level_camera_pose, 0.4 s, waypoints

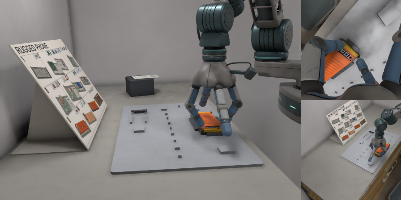R 156 241 716, -1 100 0, -100 -1 -4, 45, tips 0 -32 157, 124 0 138, 0 32 157, -124 0 138. Camera 286, -1 24 97, 100 4 0
R539560429499600500400499496045t500500500i500500500m500500500r500500500

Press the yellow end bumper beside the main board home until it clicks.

R533560429496600500400496496045t500501500i500500499
